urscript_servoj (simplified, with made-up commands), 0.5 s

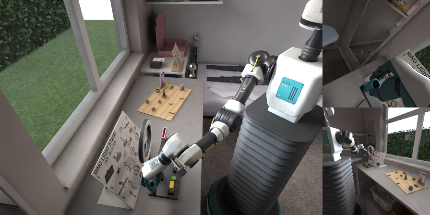R joints 54 -9 46 -24 -65 30, 711 -185 210, 5 -2 -100, 93 -37 5, 18, tips 13 29 126, 27 60 128, 6 65 129, -10 40 61, -21 40 55. Torso joints 451. Base. Camera 957 217 1002, -48 -61 -63, -76 64 -4
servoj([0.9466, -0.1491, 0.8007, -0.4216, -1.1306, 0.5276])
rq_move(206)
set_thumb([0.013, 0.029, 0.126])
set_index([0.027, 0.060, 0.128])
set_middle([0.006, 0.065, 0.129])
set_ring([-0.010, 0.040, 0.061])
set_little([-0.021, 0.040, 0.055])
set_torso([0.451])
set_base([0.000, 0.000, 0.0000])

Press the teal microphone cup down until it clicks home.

servoj([0.9458, -0.1423, 0.7205, -0.4288, -1.0614, 0.5580])
rq_move(246)
set_thumb([0.023, 0.088, 0.091])
set_index([0.016, 0.027, 0.112])
set_middle([0.004, 0.032, 0.109])
set_ring([-0.010, 0.041, 0.057])
set_little([-0.021, 0.041, 0.052])
